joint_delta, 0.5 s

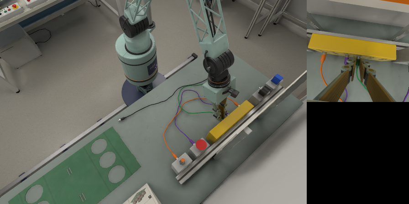R joints 19 27 120 0 14 -1, 728 -245 74, 31 -11 -94, -32 -95 0, 12. Torso joints 32. Base. Camera 703 -707 953, -31 35 -88, 84 54 -8

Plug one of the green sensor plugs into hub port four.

R500499504508493493515 B500500500
